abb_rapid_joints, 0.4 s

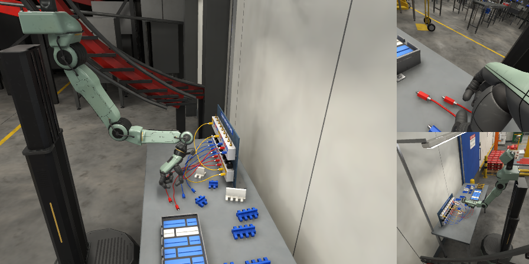R joints 13 21 68 -29 -114 157, 498 -227 54, 11 -29 -95, -98 -18 -6, 11, tips 22 35 129, 23 78 131, 8 52 90, -13 48 80. Torso joints 826. Base. Camera 387 -1327 885, 19 88 -43, 98 -21 1
MoveAbsJ [13.1,21.4,67.8,-29.3,-113.6,157.0], vmax, fine, tool0;
g_MoveTo 11.0;
Set_thumb [21.9,35.2,129.0];
Set_index [23.2,78.2,130.6];
Set_middle [8.2,52.4,89.6];
Set_ring [-13.0,48.0,79.5];
Set_torso [825.7];
Set_base [0.0,0.0,0.0];

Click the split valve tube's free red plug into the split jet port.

MoveAbsJ [13.7,20.7,64.9,-28.3,-113.6,160.6], vmax, fine, tool0;
g_MoveTo 11.2;
Set_thumb [21.9,35.3,129.1];
Set_index [22.9,77.9,130.4];
Set_middle [8.2,52.5,89.8];
Set_ring [-13.0,48.0,79.6];
